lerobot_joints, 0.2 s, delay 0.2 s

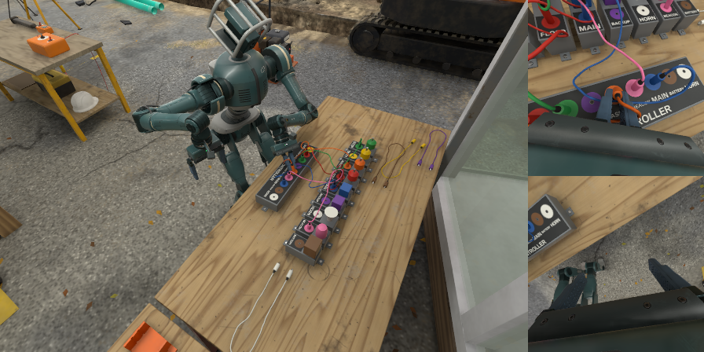R joints 135 75 -115 96 -77 107 -159, 396 -441 236, 0 0 -100, 0 -100 0, 110. L joints 53 -2 -65 96 14 -96 57, 491 -101 70, 65 -14 -75, -23 -97 -2, 14. Torso joints 371. Base. Camera 1105 -741 988, -53 41 -74, 65 76 -4
{"right_j1.pos": 134.6, "right_j2.pos": 75.0, "right_j3.pos": -114.5, "right_j4.pos": 96.0, "right_j5.pos": -77.0, "right_j6.pos": 107.5, "right_j7.pos": -159.5, "right_grip.pos": 100, "left_j1.pos": 53.4, "left_j2.pos": -2.3, "left_j3.pos": -65.0, "left_j4.pos": 96.5, "left_j5.pos": 14.2, "left_j6.pos": -96.4, "left_j7.pos": 56.8, "left_grip.pos": 13, "t1.pos": 370.5, "forward.pos": 0.0, "left.pos": 0.0, "turn_left.pos": 0.0}

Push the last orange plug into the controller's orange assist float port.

{"right_j1.pos": 134.4, "right_j2.pos": 74.6, "right_j3.pos": -114.6, "right_j4.pos": 95.2, "right_j5.pos": -76.9, "right_j6.pos": 107.4, "right_j7.pos": -159.8, "right_grip.pos": 100, "left_j1.pos": 53.3, "left_j2.pos": -2.6, "left_j3.pos": -64.6, "left_j4.pos": 94.1, "left_j5.pos": 16.0, "left_j6.pos": -96.0, "left_j7.pos": 55.8, "left_grip.pos": 0, "t1.pos": 369.3, "forward.pos": 0.1, "left.pos": 0.0, "turn_left.pos": 0.0}
